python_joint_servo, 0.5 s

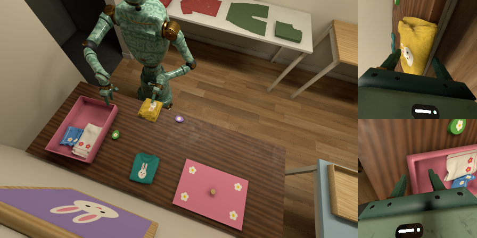R joints 84 12 -81 68 87 -90 -18, 634 -48 114, 34 6 -94, 92 18 34, 55. L joints 2 38 -36 118 -17 -56 -6, 472 228 11, 91 0 -42, -42 -1 -91, 81. Torso joints 311. Base. Camera 1054 601 1124, -41 -10 -90, -33 94 5
right.servo_j([1.462, 0.212, -1.412, 1.184, 1.522, -1.576, -0.316])
right.gripper.move(0.055)
left.servo_j([0.034, 0.656, -0.624, 2.055, -0.299, -0.984, -0.110])
left.gripper.move(0.081)
torso.move(0.311)
base.move(0.000, 0.000, 0.000)

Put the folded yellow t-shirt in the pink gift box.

left.servo_j([0.071, 0.647, -0.626, 2.035, -0.266, -0.985, -0.131])
left.gripper.move(0.056)
